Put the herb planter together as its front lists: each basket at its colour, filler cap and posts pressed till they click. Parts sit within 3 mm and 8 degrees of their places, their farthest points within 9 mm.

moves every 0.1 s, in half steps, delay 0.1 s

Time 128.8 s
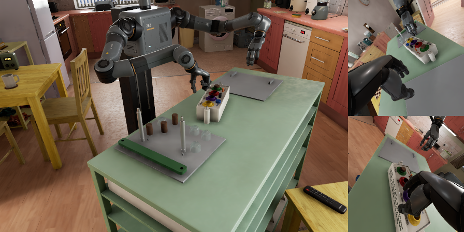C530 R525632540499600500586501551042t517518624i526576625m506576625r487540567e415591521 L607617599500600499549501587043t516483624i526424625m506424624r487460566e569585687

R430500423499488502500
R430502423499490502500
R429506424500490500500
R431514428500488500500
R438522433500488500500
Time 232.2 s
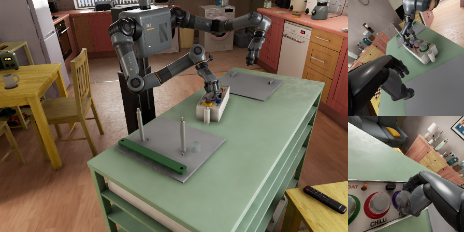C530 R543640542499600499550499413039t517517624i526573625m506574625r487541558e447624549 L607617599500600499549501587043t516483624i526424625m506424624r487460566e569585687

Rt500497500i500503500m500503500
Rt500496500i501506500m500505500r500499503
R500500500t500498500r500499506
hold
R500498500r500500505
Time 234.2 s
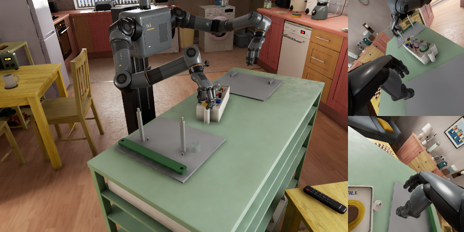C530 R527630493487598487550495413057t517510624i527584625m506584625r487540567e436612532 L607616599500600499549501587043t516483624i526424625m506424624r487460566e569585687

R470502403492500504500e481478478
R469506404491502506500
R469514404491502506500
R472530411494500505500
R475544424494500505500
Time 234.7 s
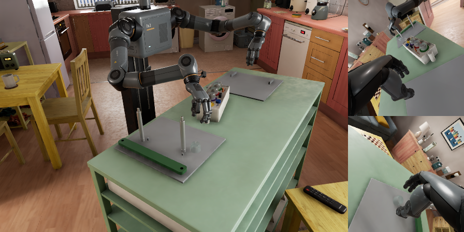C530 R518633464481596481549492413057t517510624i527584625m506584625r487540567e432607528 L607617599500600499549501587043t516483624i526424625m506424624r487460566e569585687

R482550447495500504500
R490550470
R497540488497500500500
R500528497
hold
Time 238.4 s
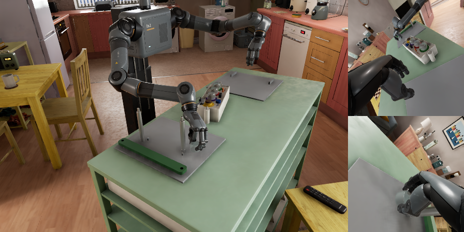C530 R515653456480595478550491414038t517518624i526573625m506573625r487541560e433609530 L607617599500600499549501587043t516483624i526424625m506424624r487460566e569585687

R501432508m500497499
R504414518
R509408534500500497500r500501499
R513412552498500496500t500507499i500497500
R519430572498500496500
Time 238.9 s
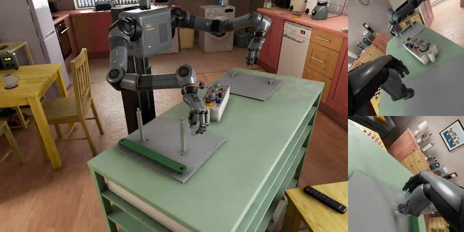C530 R517632462481596477549489414038t517518623i526573625m506573625r487542559e432606527 L607617599500600499549501587043t516483624i526424625m506424624r487460566e569585687

R524452588499500494500m500497499r500500499
R527474598498500493500i500496499e507514510
R530490603498500493500
R529498604498500493500
R529502604498500493500
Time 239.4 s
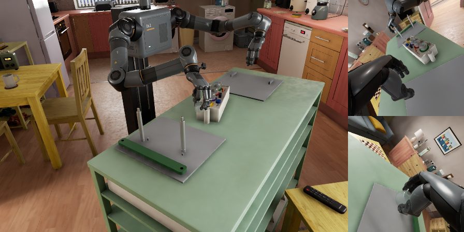C530 R525623487487596475549484414038t517518623i526573625m506573624r487542558e434611531 L607617599500600499549501587043t516483624i526424625m506424624r487460566e569585687

R529502604498498493500
R529502604499498494500
R528508603499500494500e529518524
R528516599498500493500e528518526
R525526584498500493500e521520526
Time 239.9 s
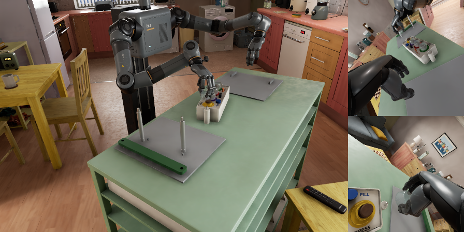C530 R533624515494596472548478415038t517518623i526573624m506573624r487542558e441617538 L607616599500600499549501587043t516483624i526424625m506424624r487460566e569585687

R517536560
R510538537501500498500
R504530518501498498500
R501518506
R498508499
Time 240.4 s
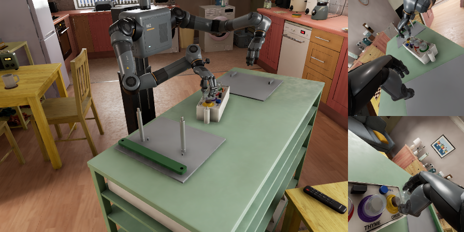C530 R537633527497596471548476416038t517518623i526573624m506573624r487542558e442621543 L607617599500600499549501587043t516483624i526424625m506424624r487460566e569585687

hold
R500500500
R500500500
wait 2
R500504500499502502500t502507499i500497500
R499510502500504503500
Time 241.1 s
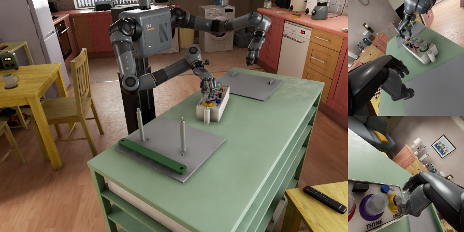C530 R537634527496596471548476416038t517518623i526573625m506573624r487542558e442621543 L607617599500600499549501587043t516483624i526424625m506424624r487460566e569585687

R499512502
R499512502
R500510500
R500508500
R503504500
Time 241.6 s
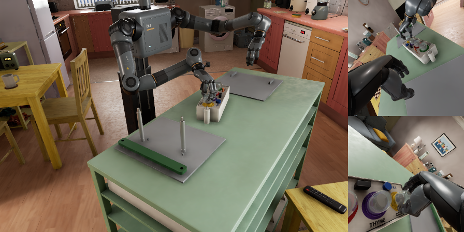C530 R536637527495596471547477415038t518519623i526573625m506573624r487542558e442621544 L607617599500600499549501587043t516483624i526424625m506424624r487460566e569585687

R504502498
R504502498t499507499
R503502500500500503500
R503502500504500511500
R506504499507500518500
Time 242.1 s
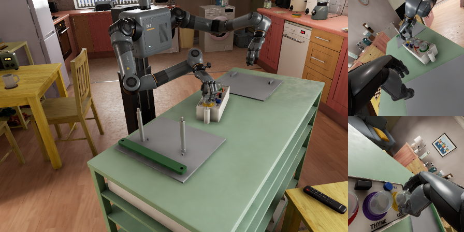C530 R537638527492596473548480415038t517519623i526573625m506573624r487542558e444621544 L607617599500600499549501587043t516483624i526424625m506424624r487460566e569585687

R507504498509500522500
R507504498509500522500
R501506498505500514500
R496508499
hold
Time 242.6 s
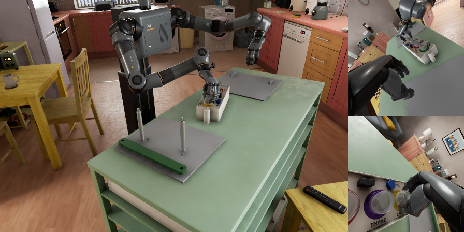C530 R538639527478595478550491414038t517519623i526573625m506573624r487542558e450620544 L607617599500600499549501587043t516483624i526424625m506424624r487460566e569585687

R497502500
hold
hold
hold
hold
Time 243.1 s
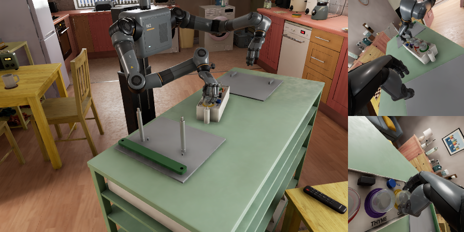C530 R537640527478595478550491414038t517519623i526573625m506573624r487542558e450620544 L607617599500600499549501587043t516483624i526424625m506424624r487460566e569585687

hold
hold
R501500498t501505499
Rt500502500i500499500m500499500
R500502500t500499500i500501500m500501500
Rt500499500i500502500m500502500
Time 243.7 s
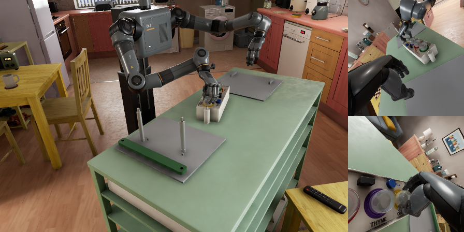C530 R538640526478595478550491414039t517518623i526574625m506574625r487542558e450620544 L607617599500600499549501587043t516483624i526424625m506424624r487460566e569585687

Rt500498500i500502500m500502500
R500500500t500498500i500503500m500503500
Rt500496500i501506500m500505500r500500501
Rt500497500i500505500r500499504
Ri500503500r500498506
R500498500r500499505
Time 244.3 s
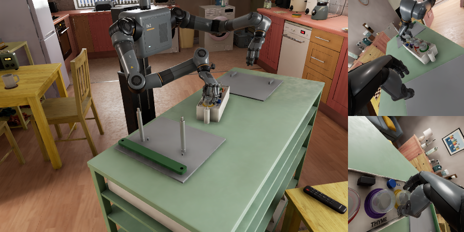C530 R538640526478595478550491414049t517514623i527580625m506580625r487541561e450620544 L607617599500600499549501587043t516483624i526424625m506424624r487460566e569585687

R500490500r500499504
R500478500t500504500i500496500m500496500r500500503
R497462500t500506500i500495500m500495500e510488490
R497446498i500495500m500495500e512484487
R494428488t500504500i499494500m500495500e515480484
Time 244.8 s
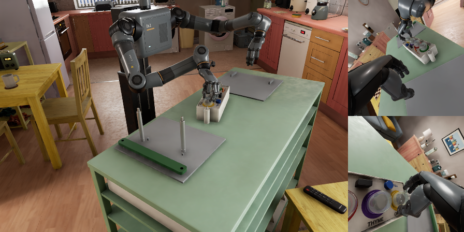C530 R537634526478595478550491414042t517517623i526576625m506576625r487540566e452618542 L607617599500600499549501587043t516483624i526424625m506424624r487460566e569585687

R488420476501500498500t500504500m500495500
R478420456504500495500i500496500
R468430433506500495500t500501500m500499500
R459450414506500495500t501505499i500496499m500497499r500500498
R454470405508500493500t500501500i500499500m500499500r500499500
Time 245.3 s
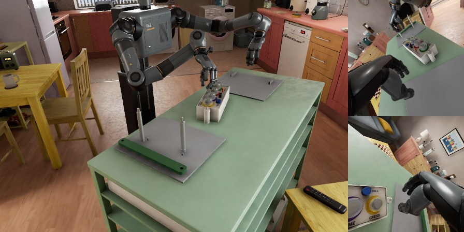C530 R532614515482597481549493413032t517522623i526571625m506571625r487540567e449613536 L607617599500600499549501587043t516483624i526424625m506424624r487460566e569585687

R452486401509500492500i500501500m500501500r500500501e444492475
R452494401509500492500m500501500r500500501
R451498398506500492500m500501500
R451500398506500492500
R450500400509498492500
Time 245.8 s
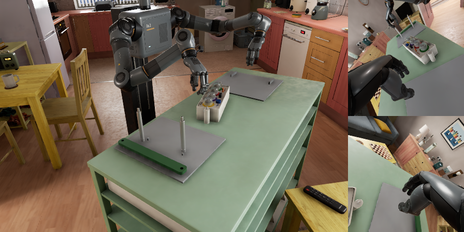C530 R519611488489599489549496413031t517523623i526571625m506571624r487540567e435611531 L607617599500600499549501587043t516483624i526424625m506424624r487460566e569585687

R452500401509498492500
R453502402506500492500
R457504408506500492500
R462506421506500492500
R470508440504500495500
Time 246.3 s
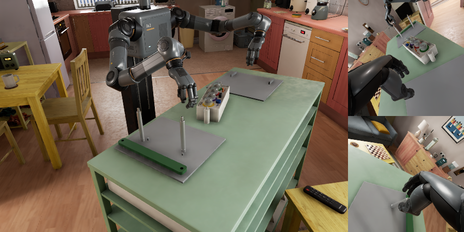C530 R506611462497600498550499413032t517523623i526571625m506571624r487540567e430607528 L607617599500600499549501587043t516483624i526424625m506424624r487460566e569585687

R482510461502500497500
R490510480
R496506492
hold
hold
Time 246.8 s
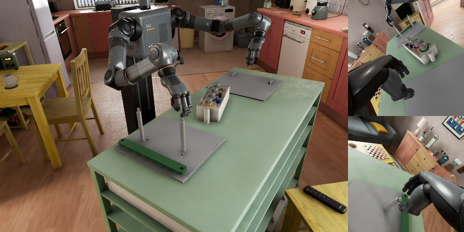C530 R502613454499600500550500414032t517523623i526571625m506571624r487540567e429606527 L607617599500600499549501587043t516483624i526424625m506424624r487460566e569585687

hold
hold
R500510503t500503500i500496500m500497500
R502520501i500498500m500499500
R502532501t501512498i500494499m500495499r500500498
R500542500t500501500i500499500m500500501r500501500e488510509
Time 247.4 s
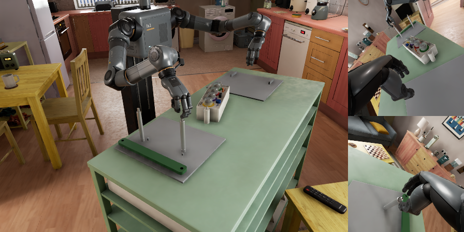C530 R503618454499600499550500414025t517527623i525568625m506568624r487540566e428608529 L607617599500600499549501587043t516483624i526424625m506424624r487460566e569585687

R500548500t501508498i500494499m500496499r500500499
R500546500t500498501i500499500m500499500r500500501
R499536502t500501501i500496500m500495500
R499524502t499500501i500497500
R500512500t500503500i500496500m500496500
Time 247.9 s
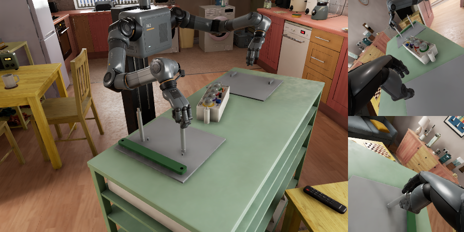C530 R502628454499600499550500414018t517530623i525563624m506564624r487540566e426611531 L607617599500600499549501587043t516483624i526424625m506424624r487460566e569585687

Rt500504500i500496500m500495500
Rt500504500i500496500m500495500
Rt500503499i500499499m500499499
Rt501513496i500495498m500496497r500500498
R500500500t502523491i499491496m500491495r500500497
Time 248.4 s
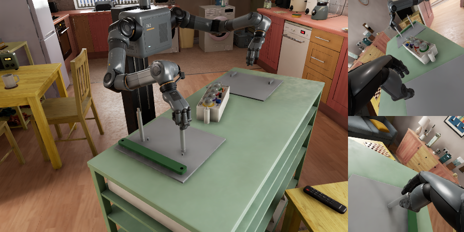C530 R502629454499600499550500414012t517532624i525560624m506561624r487540567e426611531 L607617599500600499549501587043t516483624i526424625m506424624r487460566e569585687

Rt503524490i499489496m500489495
Ri499488496m500488495r500500497
Rt503522492r500500497
hold
Rr500500497
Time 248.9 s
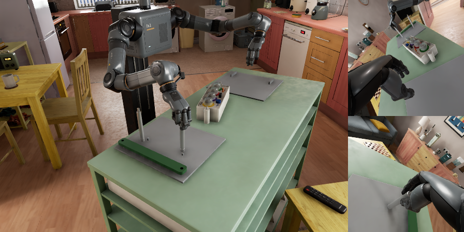C530 R502629454499600499550500414009t517535623i525560624m506561624r487540562e426611531 L607617599500600499549501587043t516483624i526424625m506424624r487460566e569585687

R500498500
hold
Rt502522491r500501498
hold
hold
R500490500r500501498
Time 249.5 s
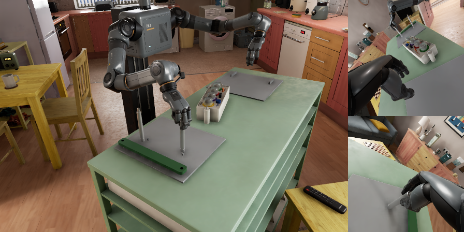C530 R503629454499600499550500414009t517535623i525560624m506561624r487541558e426611531 L607617599500600499549501587043t516483624i526424625m506424624r487460566e569585687

R500478500
R500462503
R502448504
R506430509500496500500
R513420520500492500500
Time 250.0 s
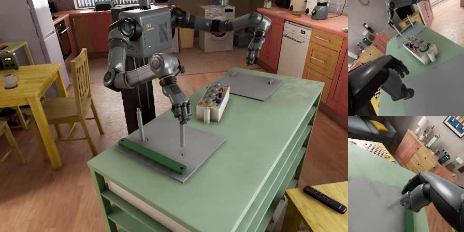C530 R503617455499600499551500414009t517535623i525560624m506561624r486542556e428608528 L607617599500600499549501587043t516483624i526424625m506424624r487460566e569585687

R524418538500486500500
R538424556500480500500
R547440570499474502500
R554458581500470500500
R558474586502468501500
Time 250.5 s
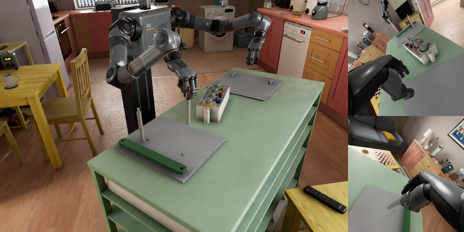C530 R512600469499600498565499424009t517535623i525560624m506561624r486542556e434604526 L607617599500600499549501587043t516483624i526424625m506424624r487460566e569585687

R558484589502466501500
R558492589501466498500
R557496590501468498500
R554498591500468500500
R553500592500466500500
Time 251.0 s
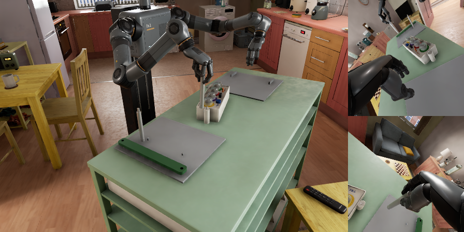C530 R529597493499600499585500448009t517535623i525560624m506561624r486542556e442605527 L607617599500600499549501587043t516483624i526424625m506424624r487460566e569585687

R552500594503466500500
R548500596503466500500
R545498596500466500500
R541498598500466500500
R538500599501468498500
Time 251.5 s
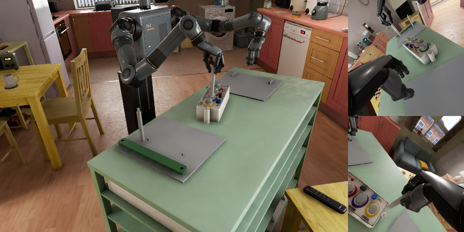C530 R543597519499600498598501478009t517535623i525560624m506561624r486542556e451606530 L607617599500600499549501587043t516483624i526424625m506424624r487460566e569585687

R537500600501468498500
R533500602500466500500
R530500603500466500500
R529500602500466500500
R528500603503466500500
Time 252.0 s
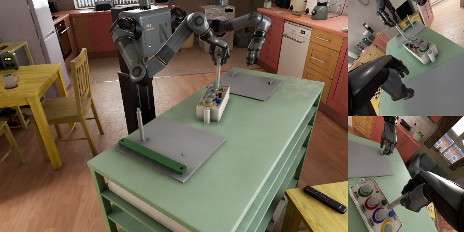C530 R553598547499600498600501510009t517535623i525560624m506561624r486542556e462605535 L607617599500600499549501587043t516483624i526424625m506424624r487460566e569585687

R525504604503468500500
R525510604500468500500
R524514598500468500500
R523520592500470500500
R518528573501476498500
